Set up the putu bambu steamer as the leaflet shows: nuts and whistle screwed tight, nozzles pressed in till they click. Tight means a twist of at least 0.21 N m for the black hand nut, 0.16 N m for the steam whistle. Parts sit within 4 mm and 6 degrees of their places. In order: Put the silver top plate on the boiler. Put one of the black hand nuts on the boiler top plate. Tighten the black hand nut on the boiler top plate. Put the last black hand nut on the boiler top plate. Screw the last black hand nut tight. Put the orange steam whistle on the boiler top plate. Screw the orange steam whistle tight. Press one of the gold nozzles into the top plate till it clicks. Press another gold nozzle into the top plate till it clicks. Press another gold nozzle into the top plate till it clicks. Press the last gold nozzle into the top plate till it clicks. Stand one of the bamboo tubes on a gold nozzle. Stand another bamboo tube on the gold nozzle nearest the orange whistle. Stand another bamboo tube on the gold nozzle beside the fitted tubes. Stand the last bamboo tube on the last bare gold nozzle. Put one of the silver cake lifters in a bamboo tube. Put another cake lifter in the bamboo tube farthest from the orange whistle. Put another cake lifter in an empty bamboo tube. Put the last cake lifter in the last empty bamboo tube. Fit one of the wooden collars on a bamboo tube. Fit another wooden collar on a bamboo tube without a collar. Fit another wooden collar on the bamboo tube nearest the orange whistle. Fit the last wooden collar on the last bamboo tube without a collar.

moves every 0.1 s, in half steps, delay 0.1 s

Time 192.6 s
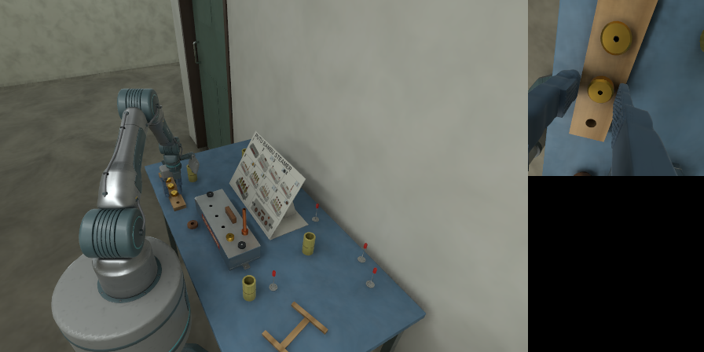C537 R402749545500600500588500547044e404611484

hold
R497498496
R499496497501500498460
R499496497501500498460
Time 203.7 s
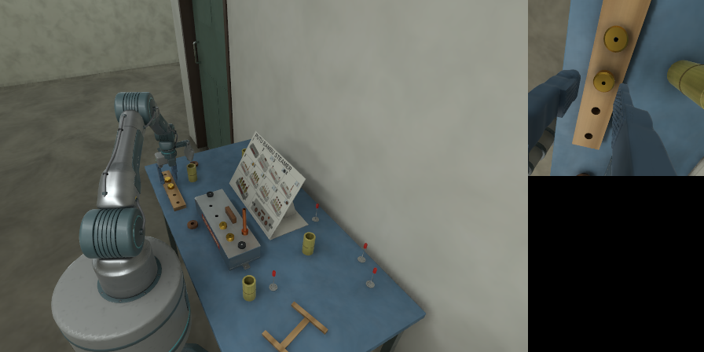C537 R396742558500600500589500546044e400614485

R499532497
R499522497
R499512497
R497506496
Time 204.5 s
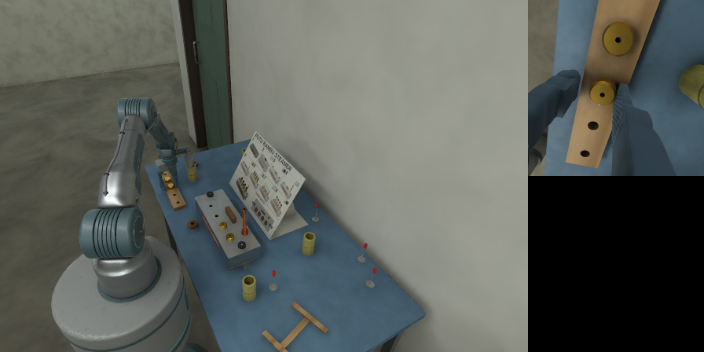C537 R395750558500600500589500545044e400620487

R499496497500500500460
R499496497500500500460
R499496497500500500460
R499498497500500500469
R499496497
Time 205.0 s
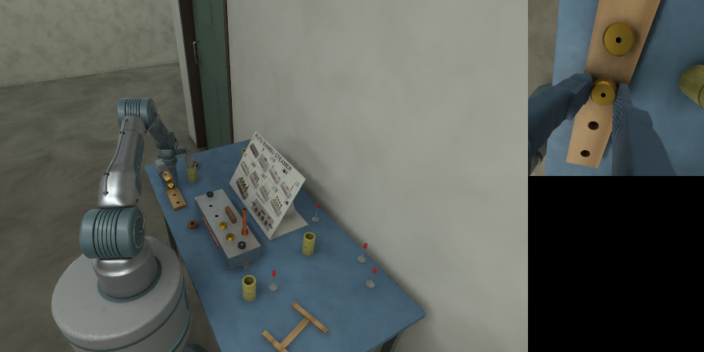C537 R395750558500600500589500545030e400620487

R499490497
R499480497
R499462497
R499448497
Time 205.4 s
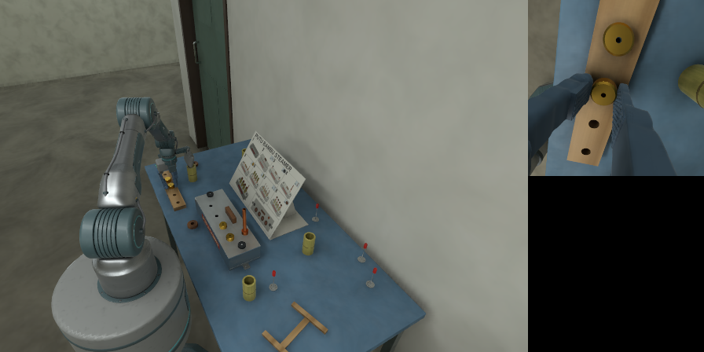C537 R395748558500600500589500545030e400619487

R501448498
R500462496
R499480497
hold
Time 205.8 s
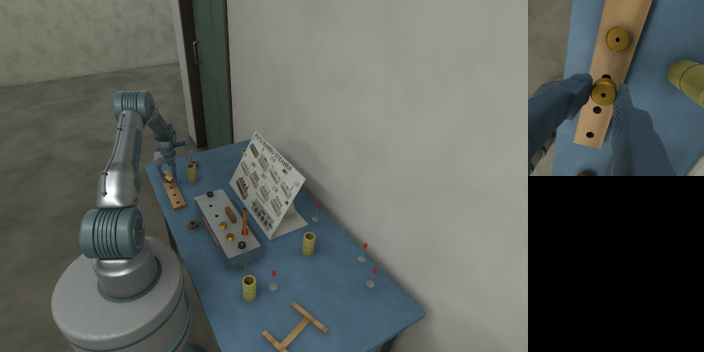C537 R395739558500600500589500545030e400613484

hold
hold
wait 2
R500494496
hold
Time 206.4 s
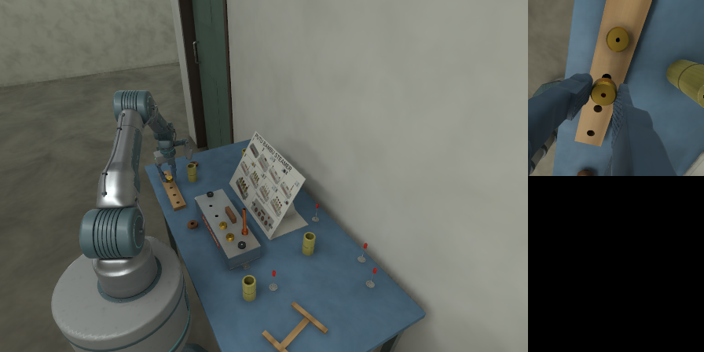C537 R395739558500600500589500545030e400612484

hold
hold
R500482496
R504462493
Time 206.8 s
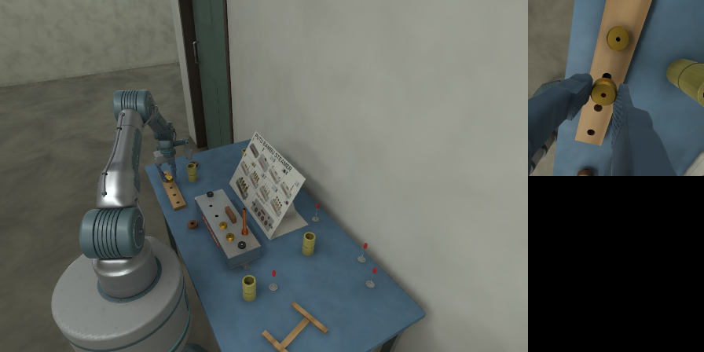C537 R395738558500600500589500545030e400612484

R516434481
R532420464
R550426447
R564446432
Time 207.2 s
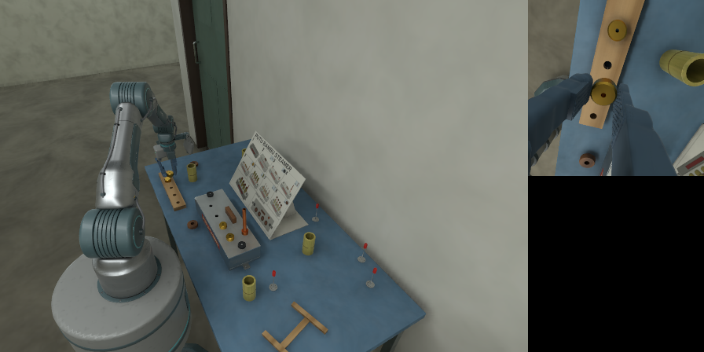C537 R399727554500600501589500546030e402602479

R573470423
R576488417
R578496417
R578496416
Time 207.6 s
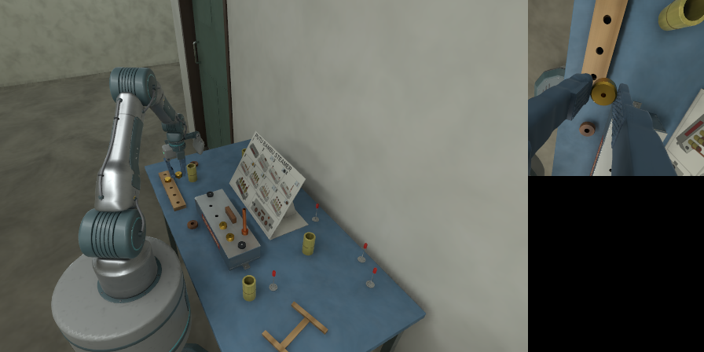C537 R414720539500600501589500545030e410589469

R578496417
R578498417
R578498417
R578498417
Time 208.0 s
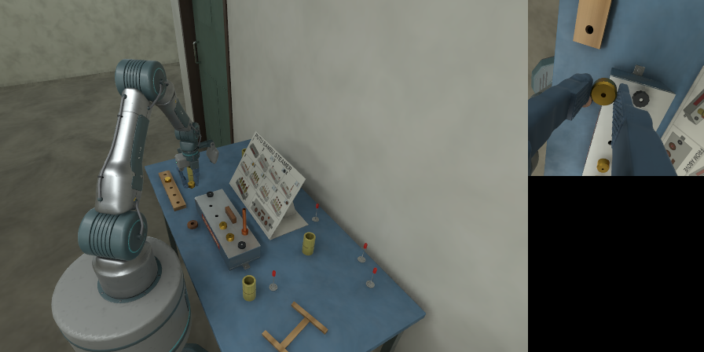C537 R431720521500600501589500546030e419581461

R578504418
R577512420
R569528427
R558540440
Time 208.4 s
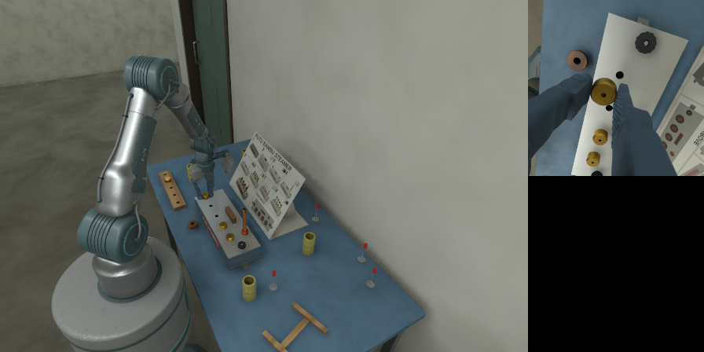C537 R448721504499600501589500545030e429578454

R539536459
R522524475
R508508488
R501500494
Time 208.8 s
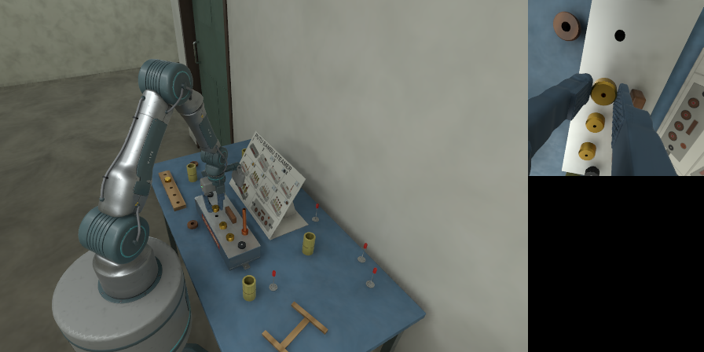C537 R457729495499600500589500545030e436580454

hold
hold
R498500499
R499504497
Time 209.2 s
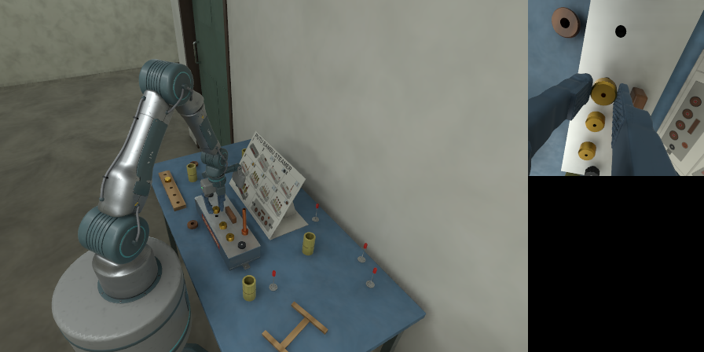C537 R457729495500600500589500546030e437580454

R501508498
R501510498
R499508497
R499506497
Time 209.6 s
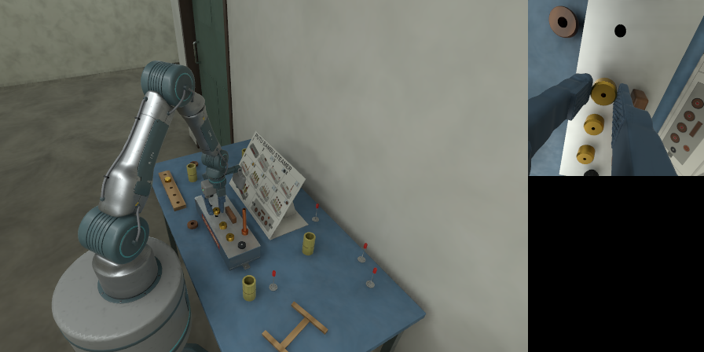C537 R457731495500600500589500546030e438582455

R499504497
R498506499
R498510499
R499512497
